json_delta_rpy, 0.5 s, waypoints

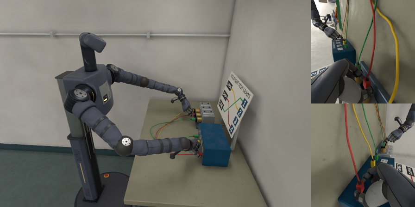R 715 -86 57, 71 9 -70, -23 97 -11, 12, tips 21 30 123, 17 68 126, 7 45 62, -10 43 56, -22 42 51. L 680 385 59, 75 1 -66, 9 99 11, 12, tips 21 -29 123, 15 -67 126, 7 -45 62, -10 -43 56, -22 -42 51. Base. Camera 592 -986 856, -14 88 -46, 99 16 0

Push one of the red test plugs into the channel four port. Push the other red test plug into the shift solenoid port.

{"right": {"position": {"x": -61.0, "y": -4.6, "z": 57.2}, "rotation": {"roll": 0.0, "pitch": -0.1, "yaw": 0.0}, "grip": 0.25, "thumb": {"thumb_x": -4.7, "thumb_y": -10.0, "thumb_z": 1.1}, "index": {"index_x": -2.1, "index_y": 5.8, "index_z": 0.1}, "middle": {"middle_x": -1.0, "middle_y": -1.7, "middle_z": 11.3}, "ring": {"ring_x": 0.1, "ring_y": -1.9, "ring_z": 8.1}, "little": {"little_x": 1.2, "little_y": -2.5, "little_z": 5.7}}, "left": {"position": {"x": -60.7, "y": -4.2, "z": 56.9}, "rotation": {"roll": 0.0, "pitch": -0.1, "yaw": 0.0}, "grip": 0.25, "thumb": {"thumb_x": -5.1, "thumb_y": 9.5, "thumb_z": 0.8}, "index": {"index_x": -0.2, "index_y": -7.1, "index_z": -0.1}, "middle": {"middle_x": 0.0, "middle_y": 1.7, "middle_z": 11.3}, "ring": {"ring_x": 0.1, "ring_y": 2.4, "ring_z": 8.4}, "little": {"little_x": 0.7, "little_y": 2.2, "little_z": 7.9}}, "base": {"forward": -0.3, "left": 0.0, "turn_left": 0.0}}
